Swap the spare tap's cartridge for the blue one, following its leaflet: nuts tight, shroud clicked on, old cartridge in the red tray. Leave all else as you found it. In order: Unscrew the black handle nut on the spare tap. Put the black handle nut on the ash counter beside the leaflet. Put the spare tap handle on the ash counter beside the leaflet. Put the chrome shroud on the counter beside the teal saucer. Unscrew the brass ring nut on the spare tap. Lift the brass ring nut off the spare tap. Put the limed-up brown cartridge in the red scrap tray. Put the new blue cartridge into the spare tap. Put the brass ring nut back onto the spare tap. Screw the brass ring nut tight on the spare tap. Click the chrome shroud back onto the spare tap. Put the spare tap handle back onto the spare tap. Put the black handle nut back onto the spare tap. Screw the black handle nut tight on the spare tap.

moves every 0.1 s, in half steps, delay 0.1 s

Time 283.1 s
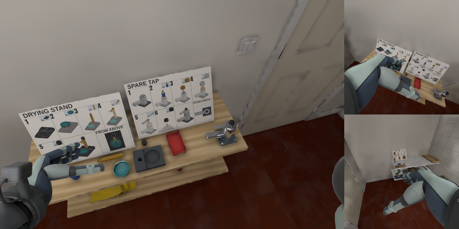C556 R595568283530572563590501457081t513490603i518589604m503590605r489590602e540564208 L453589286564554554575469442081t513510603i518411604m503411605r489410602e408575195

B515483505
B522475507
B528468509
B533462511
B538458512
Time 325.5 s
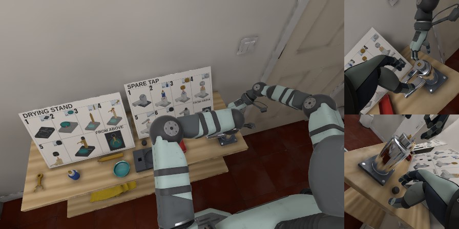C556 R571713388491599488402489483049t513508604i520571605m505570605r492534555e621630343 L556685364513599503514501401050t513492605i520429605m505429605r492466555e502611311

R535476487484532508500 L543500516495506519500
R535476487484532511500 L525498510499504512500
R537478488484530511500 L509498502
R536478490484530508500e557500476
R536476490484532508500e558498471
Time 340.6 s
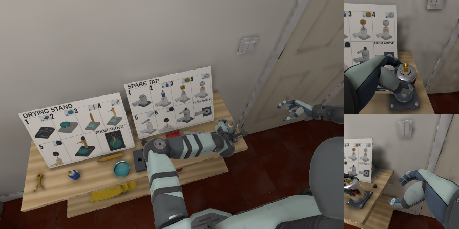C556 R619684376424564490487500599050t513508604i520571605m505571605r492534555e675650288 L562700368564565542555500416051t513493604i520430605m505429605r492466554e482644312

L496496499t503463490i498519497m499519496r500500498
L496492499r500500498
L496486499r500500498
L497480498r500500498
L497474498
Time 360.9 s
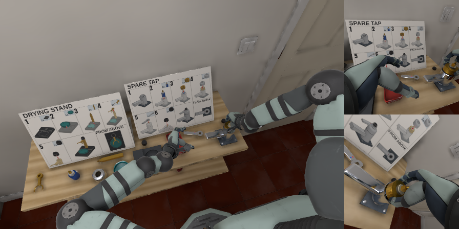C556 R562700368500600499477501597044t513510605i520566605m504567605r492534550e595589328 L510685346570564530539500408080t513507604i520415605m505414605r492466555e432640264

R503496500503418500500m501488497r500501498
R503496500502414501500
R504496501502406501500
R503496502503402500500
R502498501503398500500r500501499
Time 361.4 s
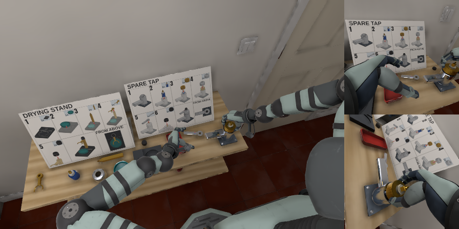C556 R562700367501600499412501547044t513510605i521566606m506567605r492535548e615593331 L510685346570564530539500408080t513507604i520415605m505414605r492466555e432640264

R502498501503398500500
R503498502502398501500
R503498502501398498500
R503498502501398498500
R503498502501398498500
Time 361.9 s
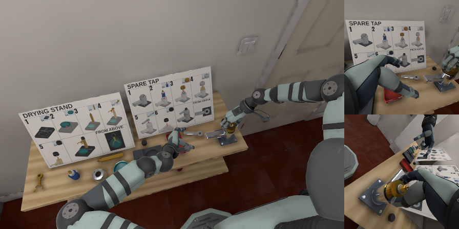C556 R562700367500600500411500454044t514510605i521566606m506567605r492536547e608603338 L510685346570564530539500408080t513507604i520415605m505414605r492466555e432640264

R503498502501398498500
R503498502501398498500
R503500502501396498500
R502500501501396498500
R502500501502398497500
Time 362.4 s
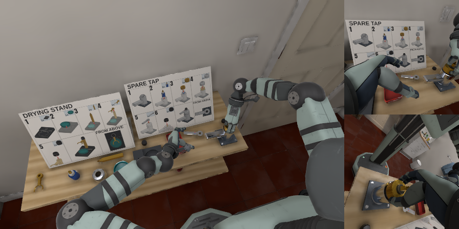C556 R562700367499600500488500401044t513511605i521567606m506567605r492536547e592615341 L510685346570564530539500408080t513507604i520415605m505414605r492466555e432640264

R502500501502398497500
R500500500502398497500
R500500500501402498500
R500500500501418498500
R500500500501438498500e435506467
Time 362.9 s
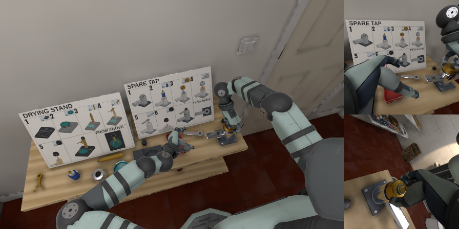C556 R562700368499600499570500428044t512511605i521567606m506568605r492536547e571620335 L510685346570564530539500408080t513507604i520415605m505414605r492466555e432640264

R501500498501464498500
hold
hold
hold
R501500498503502500500t500515498i498491499m500491498
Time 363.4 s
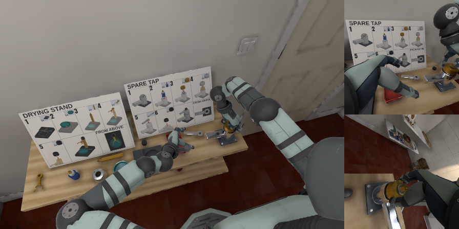C556 R562700368500600499580500440044t512511605i521567606m506567605r492536547e565620332 L510685346570564530539500408080t513507604i520415605m505414605r492466555e432640264

R501500498503510500500t500504500i499497500m500497500
R501500498500532500500t500499500i500501500m500501500
R500500500500558500500
R503500500502582501500t500499500
R503500500500600503500i499500500m500500499
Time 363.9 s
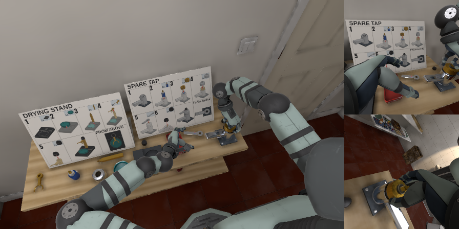C556 R562700368500600500550500413048t512509605i521569606m506570606r492536547e577618338 L510685346570564530539500408080t513507604i520415605m505414605r492466555e432640264

R501498498499608502500t500497500i500502500m500502500
R501498498499608502500t500494500i499506500m500505500r500499503
R501498498499608502500t500495500i499506500m500506500r500499504
R502498497499608502500i499504500m500503500r500499505
R502496497499608502500i499500500r500499505
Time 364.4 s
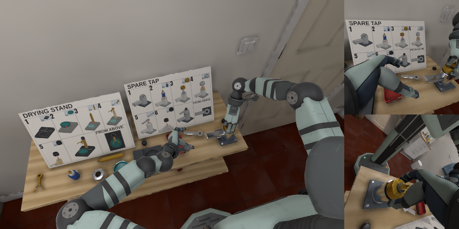C556 R562700368500600500451500413059t512504605i520576606m506576605r492535551e598611341 L510685346571564530539500408080t513507604i520415605m505414605r492466555e432640264

R502496497499608502500i500499500m500499500r500499504
R501498498499606502500
R501498498499608502500r500500502
R500498497499608502500t500501500e550462475
R500498497499608502500
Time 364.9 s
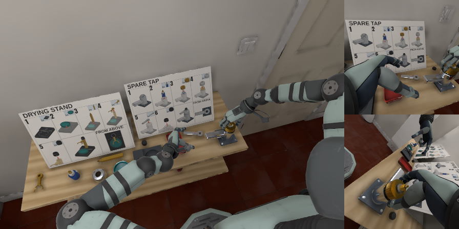C556 R562700368500600499400500498059t512503605i520575606m506575605r492534555e614598335 L510685346570564530539500408080t513507604i520415605m505414605r492466555e432640264

R501498498500608500500
R500498500502608501500
R500498500502600501500
R498498499499594502500t500499500i500501500e448482492
R498498499499590502500t500502500i500498500m500497500e434490497
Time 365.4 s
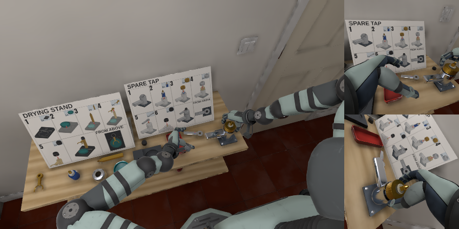C556 R562700367500600499442501582059t512504605i520575606m506575605r492534556e609590330 L510685346570564530539500408080t513507604i520415605m505414605r492466555e432640264

R498498499500586500500t501504500i500499500m500498500
R498500499500586500500t501511500i499496500m499495499r500500498
R498502499497592500500t500501500i500499500m500499500r499500500
R500500500497598500500m500499500
R500500500498604499500i500498500m500497501r500500501
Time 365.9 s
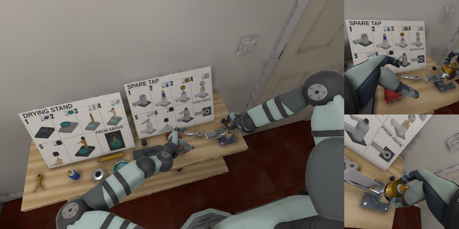C556 R562699368500600499524501597052t512508605i520573606m505572605r491534555e584591327 L510685346571564530539500408080t513507604i520415605m505414605r492466555e432640264

R503502500498606499500i500494500m500495500
R504502498500594500500i500491500m500495500
R502502497500572500500i500496500m500495500
R501502496498544499500m500499500
R501500496497518500500t501508500i499497499m500496499r500500499
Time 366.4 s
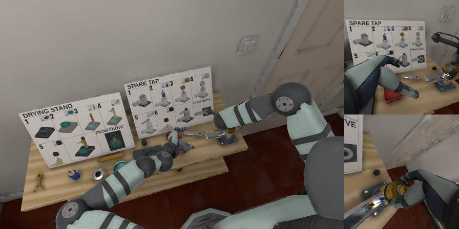C556 R563700368500600500584500554048t512506605i520567606m505567606r492534555e572599327 L510685346570564530539500408080t513507604i520415605m505414605r492466555e432640265

R500498497500484500500t501517499i499493499m500493498r500500497
R500498497502452501500t501522497i499489498m500489497
R501498498502424501500e534470499
R501498498500408500500t501521496i499487498m500487497r500500498
R501498498502402501500r500500498
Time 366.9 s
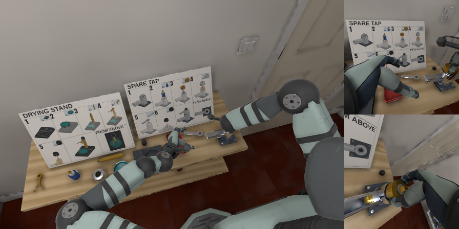C556 R562700368500600499548500588044t513510605i520567605m506567605r492534552e578593327 L510685346571564530539500408080t513507604i520415605m505414605r492466555e432640264

R500496497502400501500r500500498
R500496497503406500500r500500498
R501496498503412500500
R501496498503414500500r500501498
R501496498503416500500
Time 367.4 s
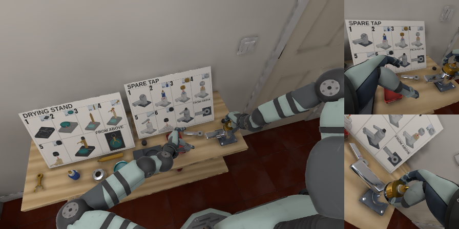C556 R562700368501600500463501593044t513509605i520566605m506566605r492534549e603589330 L510685346571564530539500408080t513507604i520415605m505414605r492466555e432640264

R501496498503414500500
R503496500502406501500t500522496r500501498
R503496500500400500500
R502496501503398500500
R502496501503396500500
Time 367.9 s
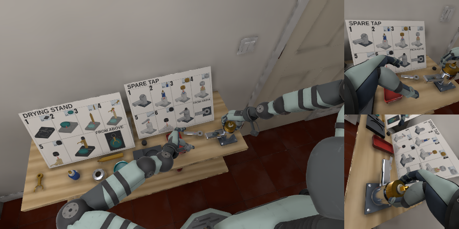C556 R562700367500600500404500529044t514509604i520566605m506566605r492536547e617596333 L510685346570564530539500408080t513507604i520415605m505414605r492466555e432640264

R502496501503396500500
R502496501501398498500
R502496501501398498500t497521496
R504498501501398498500
R504498501501398498500
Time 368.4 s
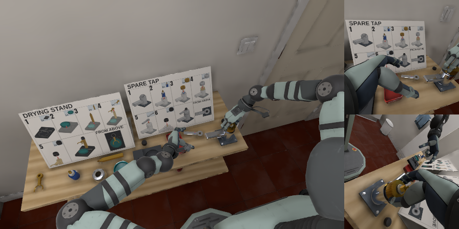C556 R562700367500600500422500438044t514510604i520567605m506567606r492536547e606605339 L510685346570564530539500408080t513507604i520415605m505414605r492466555e432640264

R503498502501398498500
R502498501502398497500
R502498501502398497500
R502498501502398497500
R502498501502398497500
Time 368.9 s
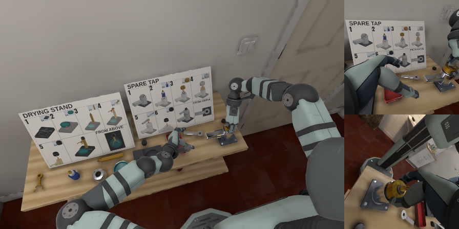C556 R562700368499600500506500400044t511511604i520567605m506568606r492536547e588616340 L510685346570564530539500408080t513507604i520415605m505414605r492466555e432640264

R500498500502396497500
R498498499501400498500
R498498499501416498500t502520497
R498498499504438498500e430508463
R500498497503466500500
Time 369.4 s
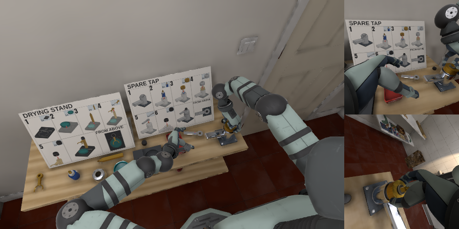C556 R562699368499600499577500437044t511510604i520567605m506567606r492536547e567619332 L510685346570564530539500408080t513507604i520415605m505414605r492466555e432640264

hold
R500498500501498498500
hold
hold
R498498499503504500500t501515498i499491499m500491498
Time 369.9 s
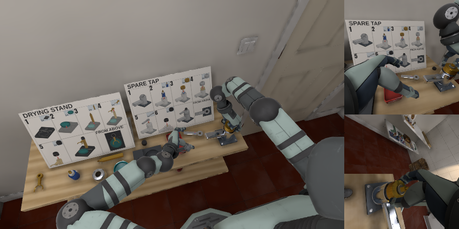C556 R562699368500600499580500440044t512510604i520567605m506567606r492536547e565619332 L510685346570564530539500408080t513507604i520415605m505414605r492466555e432640264

R500498500503510500500t500504500i500497500m500497500
R500498500503532500500t500499500i500501500m500501500
R500500500500558500500
R501500498500584500500t501499500i500501500
R501500498500600500500m500499500
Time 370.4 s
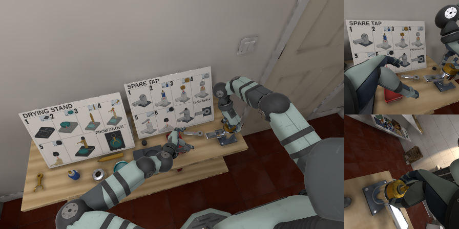C556 R562700368500600500549500413048t512509604i521569605m506570606r492536547e577618338 L510685346571564530539500408080t513507604i520415605m505414605r492466555e432640264

R501498498500606500500t500496500i499503500m500502500
R500496497500608500500t500494500i499506500m500505500r500499503
R500496497500610503500t500496500i499506500m499505499r500498505
R502498497499608502500t501498500i500503500m499503499r500498505
R502498497499608502500r500499505
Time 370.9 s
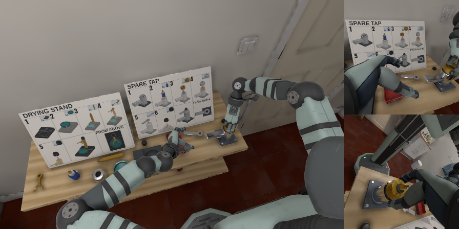C556 R562699368501600500450500413059t512504604i520576605m505576605r492534551e599610341 L510685346571564530539500408080t513507604i520415605m505414605r492466555e432640264

R501498498499606502500i500499500m500499500r500500504e571456484
R501498498499606502500
R501498498500608503500
R501498498500608503500
R500498497499608502500
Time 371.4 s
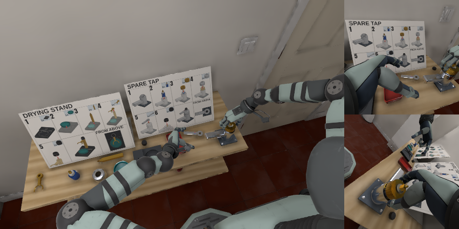C556 R562700368500600500400500498058t513504604i520575605m505575605r492534555e616598335 L510685346570564530539500408080t513507604i520415605m505414605r492466555e432640264

R498496499499608502500
R500496500500608500500
R501498498500600500500
R498498499499592502500e447482494
R498500499499590502500t500501500e437492499
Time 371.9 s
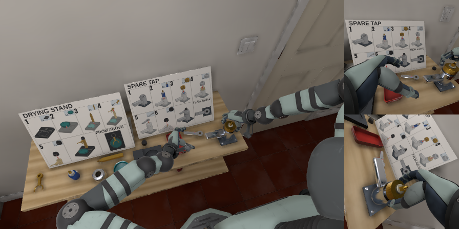C556 R562699367500600499442501581058t513504604i520575605m505575605r492534555e611590330 L510685346570564530539500408080t513507604i520415605m505414605r492466555e432640264

R498500499500588500500t500507500i500497500m500497500
R498500499500588500500t500502500i500499500m500498500
R498500499500592500500t500505500i500498500m500497500
R500500500498596499500t500501500m500499500
R501502498497602500500t500504500i500496500m500496500
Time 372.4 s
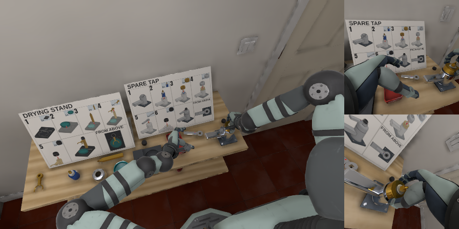C556 R562699368500600500524500597051t513508605i520573605m505572605r492534555e585591328 L510685346571564530539500408080t513507604i520415605m505414605r492466555e432640264

R503502500499606502500t500499500i500496500m500495500
R503500500498594499500i500496500m500495500
R501500498498574499500i500495500m500495500
R502500497500544500500i500495500m500500499
R502500497500520500500t500503500i500499500m500498500
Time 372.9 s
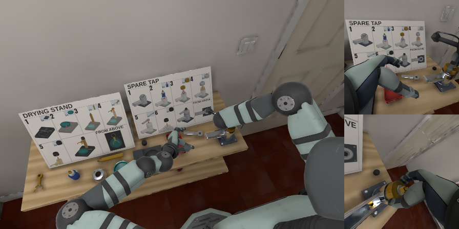C556 R562699368500600500584500554048t512507605i520567606m505568605r492534555e573600328 L510685346570564530539500408080t513507604i520415605m505414605r492466555e432640265

Rt501512499i500496499m500494499r500500499
Rt501520498i499492499m500490498r500500497
Rt502522496i499490498m499489497
Rt501522496i499488498m499486497
R502500497499498502500r500500498
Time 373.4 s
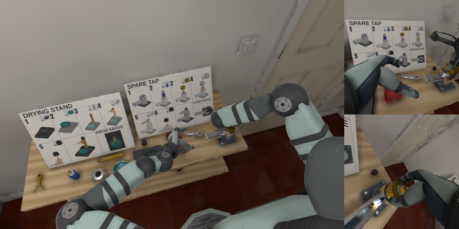C556 R562699368500600500585500552044t513510604i520566605m505567605r492534552e572600328 L510685346571564530539500408080t513507604i520415605m505414605r492466555e432640264

R502500497500478500500r500500498
R501500498500452500500r500500498
R501498498502426501500e536472500
R502498497502408501500r500500498
R502498497502400501500
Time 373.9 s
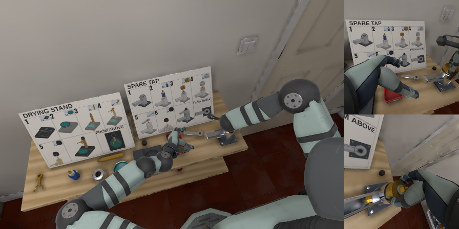C556 R562699368500600500547500588044t513510604i520566605m505567605r492534550e580594327 L510685346571564530539500408080t513507604i520415605m505414605r492466555e432640264

R501498498502400501500
R501498498503402500500t499522496r500501499
R501498498503406500500e586486506
R503496500503410500500e579492503
R503496500503412500500
